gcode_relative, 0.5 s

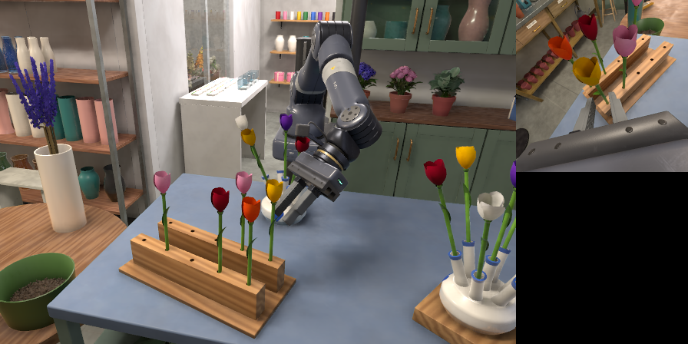R 784 19 167, 50 -56 -66, -76 -65 -2, 27. Base. Camera 1380 83 516, -90 -18 -41, -20 98 2

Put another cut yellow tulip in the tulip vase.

G91 G1 X11.2 Y-13.5 Z-7.9
